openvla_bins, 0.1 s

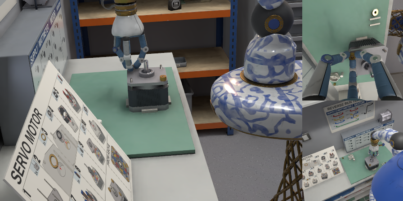R -57 -102 1303, 7 91 41, 80 20 -57, 13, tips 0 -16 146, 13 7 147, -12 7 146. Base. Camera 583, -5 -90 -43

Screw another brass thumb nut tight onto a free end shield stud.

128 129 128 132 169 146 0 128 129 128 127 127 128 128 128 128 128 128 128
